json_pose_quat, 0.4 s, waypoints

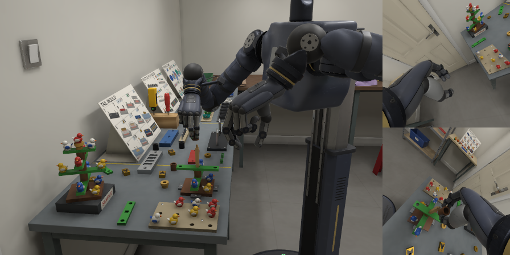R 397 -68 1003, 2 2 -100, 42 91 2, 19, tips 16 28 124, 23 63 125, 6 63 125, -10 43 56, -22 42 51. L 420 370 1131, 0 0 -100, -96 29 0, 28, tips 14 -25 125, 23 -68 125, 6 -68 125, -10 -40 66, -21 -39 60. Base. Camera 717 947 1374, -28 -91 -31, -95 30 -3
{"right": {"position": [0.397, -0.068, 1.003], "rotation": [0.006, 0.213, 0.977, 0.010], "gripper": 0.019, "thumb": [0.016, 0.028, 0.124], "index": [0.023, 0.063, 0.125], "middle": [0.006, 0.063, 0.125], "ring": [-0.010, 0.043, 0.056], "little": [-0.022, 0.042, 0.051]}, "left": {"position": [0.420, 0.370, 1.131], "rotation": [0.002, 0.594, -0.804, -0.001], "gripper": 0.028, "thumb": [0.014, -0.025, 0.125], "index": [0.023, -0.068, 0.125], "middle": [0.006, -0.068, 0.125], "ring": [-0.010, -0.040, 0.066], "little": [-0.021, -0.039, 0.060]}, "base": [0.000, 0.000, 0.000]}

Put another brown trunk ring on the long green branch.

{"right": {"position": [0.397, -0.048, 1.001], "rotation": [0.009, 0.226, 0.974, 0.013], "gripper": 0.004, "thumb": [0.016, 0.036, 0.122], "index": [0.023, 0.059, 0.124], "middle": [0.006, 0.059, 0.124], "little": [-0.021, 0.042, 0.051]}, "left": {"rotation": [0.002, 0.594, -0.804, 0.000], "thumb": [0.015, -0.025, 0.125], "index": [0.024, -0.068, 0.126], "middle": [0.006, -0.067, 0.125], "little": [-0.022, -0.039, 0.059]}}
